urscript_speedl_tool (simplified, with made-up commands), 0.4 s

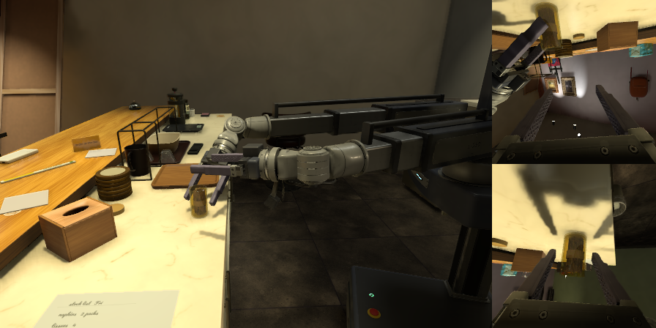R -122 335 705, -35 59 -73, 90 1 -43, 67. L -91 219 642, -92 10 39, -39 -2 -92, 80. Camera 378, 0 33 94, 100 1 0

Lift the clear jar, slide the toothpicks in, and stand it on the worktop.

right: speedl(in_tool([0.023, 0.003, -0.128, 0.00, -0.29, 0.01]), a=5)
right: rq_move(1)
left: speedl(in_tool([0.000, 0.000, 0.000, 0.00, 0.00, 0.00]), a=5)
left: rq_move(0)
